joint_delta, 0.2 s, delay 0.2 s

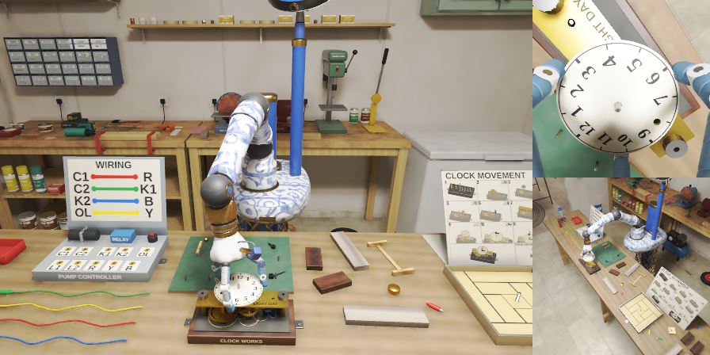R joints -2 50 -15 71 27 55 47, 669 -20 96, 15 17 -97, 37 -92 -10, 103, tips 0 -65 147, 53 30 147, -45 27 147. Torso joints 579. Base. Camera 1315 72 651, -93 -3 -38, -3 100 0

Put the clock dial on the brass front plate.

R501509503503503488496484t500508500i492491500m501499500 B500500500
